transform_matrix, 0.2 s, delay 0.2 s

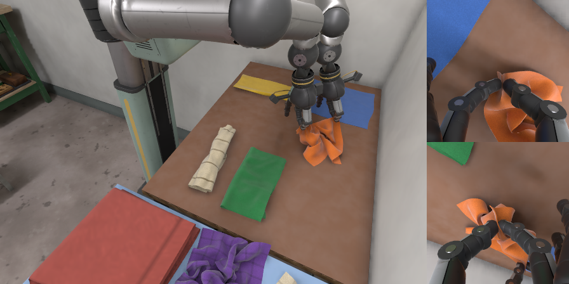R 514 8 899, 21 3 -98, -56 82 -9, 0, tips 0 -7 145, 23 78 145, 0 6 148, -23 78 145. L 602 132 876, 36 4 -93, 47 -87 14, 0, tips 0 15 145, 23 -80 144, 0 -2 147, -23 -90 139. Base. Camera 547 -670 1429, -33 63 -70, 89 45 -2
right matrix: -0.804 -0.558 0.206 0.514 -0.565 0.825 0.032 0.008 -0.188 -0.091 -0.978 0.899; gripper: 0.000; thumb: 0.000 -0.007 0.145; index: 0.023 0.078 0.145; middle: 0.000 0.006 0.148; ring: -0.023 0.078 0.145
left matrix: 0.803 0.473 0.363 0.602 0.492 -0.869 0.043 0.132 0.336 0.144 -0.931 0.876; gripper: 0.000; thumb: 0.000 0.015 0.145; index: 0.023 -0.080 0.144; middle: 0.000 -0.002 0.147; ring: -0.023 -0.090 0.139
base: 0.000 0.000 0.000

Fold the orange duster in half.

right matrix: -0.745 -0.636 0.202 0.512 -0.646 0.763 0.022 0.001 -0.168 -0.114 -0.979 0.904; thumb: 0.000 0.005 0.139; middle: 0.000 -0.014 0.137
left matrix: 0.750 0.560 0.352 0.594 0.582 -0.812 0.051 0.139 0.314 0.167 -0.935 0.882; thumb: 0.000 0.008 0.142; middle: 0.000 0.009 0.142; ring: -0.023 -0.089 0.140
